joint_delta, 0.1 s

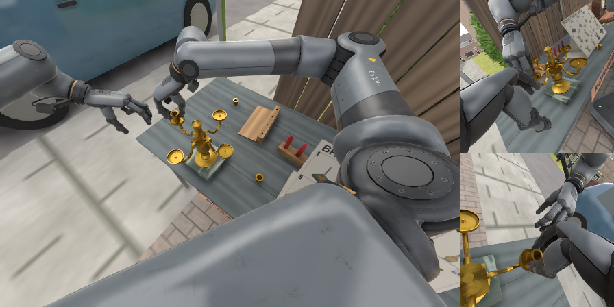R joints 75 57 -68 112 91 -53 -2, 543 -2 211, 0 -1 -100, 32 95 -1, 20, tips 17 27 123, 25 64 124, 6 62 125, -14 42 56. L joints 74 63 -69 85 141 -72 -59, 553 128 205, -26 -19 -95, 0 98 -20, 67, tips 17 -5 124, 27 -88 125, 6 -88 125, -13 -41 67. Torso joints 597. Base. Head -23 59. Camera 112 -27 596, 47 -20 -86, -39 -92 0

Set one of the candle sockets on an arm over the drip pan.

R506515454576269487873486t501509498i500497499m500494498r500500500 L500500500500500500500501t500500500i500500500m500500500r500500500 B500500500
